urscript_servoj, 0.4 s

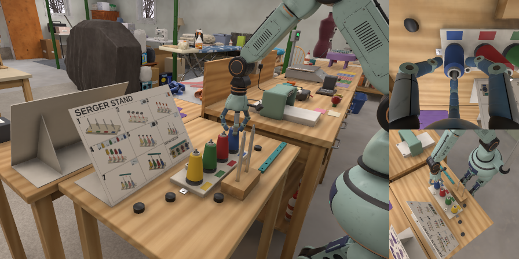R joints 0 27 108 0 39 -64, 459 -1 114, -1 0 -100, 44 90 0, 49, tips 0 -33 146, 29 17 146, -28 16 146. Torso joints 279. Camera 38 811 505, 55 -73 -41, -78 -62 5
servoj([0.0014, 0.4635, 1.8794, -0.0011, 0.6736, -1.1109])
rq_move(166)
set_thumb([0.000, -0.033, 0.146])
set_index([0.029, 0.017, 0.146])
set_middle([-0.028, 0.016, 0.146])
set_torso([0.279])

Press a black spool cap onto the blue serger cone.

servoj([0.0055, 0.4241, 1.8770, -0.0001, 0.7151, -1.1157])
rq_move(162)
set_thumb([0.000, -0.034, 0.147])
set_index([0.030, 0.017, 0.147])
set_middle([-0.030, 0.017, 0.146])
